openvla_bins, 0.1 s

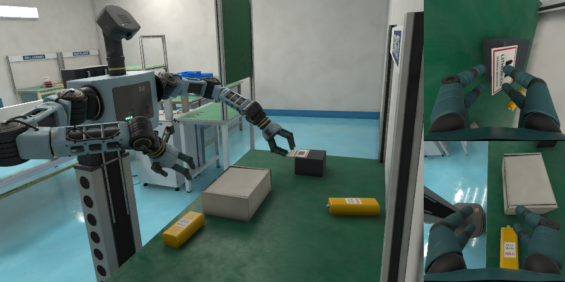R -104 89 1020, 35 49 80, 89 8 -44, 69, tips 19 -43 131, 19 42 131, -19 42 131, -19 -43 131. L 322 34 1400, 67 74 -7, 62 -61 -49, 27, tips 18 22 131, 19 -22 131, -19 -22 131, -19 22 131. Base. Camera 543, -7 -96 -29

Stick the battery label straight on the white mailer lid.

128 128 128 128 128 128 157 128 128 128 128 128 128 128 128 128 128 128 128 129 128 127 128 128 128 63 128 128 128 128 128 128 128 128 128 128 128 128 128 128 128
